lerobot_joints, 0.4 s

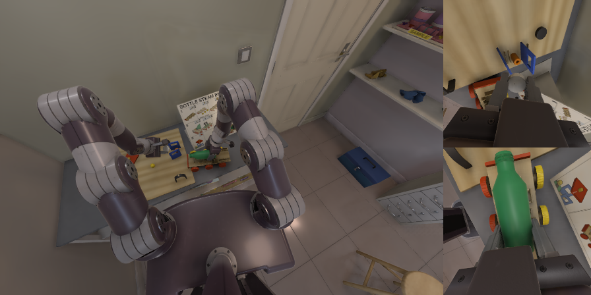R joints -14 55 0 112 -112 -21 39, 428 -22 83, 0 34 -94, 100 -2 0, 49. L joints 15 48 -6 128 -67 -24 134, 474 211 145, 40 -28 -87, 88 -12 45, 31. Torso joints 794. Base. Camera 10 -12 834, 51 -10 -85, -19 -98 0
{"right_j1.pos": -14.0, "right_j2.pos": 55.3, "right_j3.pos": -0.4, "right_j4.pos": 111.9, "right_j5.pos": -111.8, "right_j6.pos": -20.6, "right_j7.pos": 39.1, "right_grip.pos": 52, "left_j1.pos": 14.7, "left_j2.pos": 47.5, "left_j3.pos": -6.0, "left_j4.pos": 127.9, "left_j5.pos": -67.2, "left_j6.pos": -23.8, "left_j7.pos": 133.7, "left_grip.pos": 33, "t1.pos": 793.5, "forward.pos": 0.0, "left.pos": 0.0, "turn_left.pos": 0.0}

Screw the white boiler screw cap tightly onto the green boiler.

{"right_j1.pos": -8.2, "right_j2.pos": 55.0, "right_j3.pos": 3.3, "right_j4.pos": 110.7, "right_j5.pos": -100.5, "right_j6.pos": -29.9, "right_j7.pos": 22.6, "right_grip.pos": 46, "left_j1.pos": 17.0, "left_j2.pos": 50.9, "left_j3.pos": -7.9, "left_j4.pos": 124.4, "left_j5.pos": -101.0, "left_j6.pos": -48.0, "left_j7.pos": 157.6, "left_grip.pos": 27, "t1.pos": 793.5, "forward.pos": 0.0, "left.pos": -0.1, "turn_left.pos": 0.0}
